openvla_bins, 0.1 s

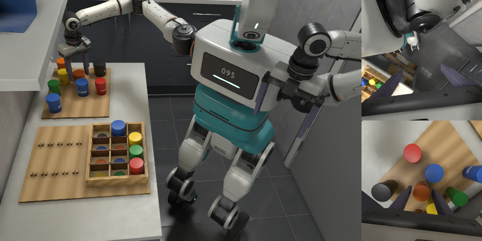R -461 -205 1399, -10 73 68, -70 44 -57, 68. L 280 2 883, -10 72 68, 80 46 -38, 128. Base. Camera 911, 9 -72 -68

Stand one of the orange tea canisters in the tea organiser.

128 128 128 128 128 128 82 128 128 128 128 128 128 255 128 128 128
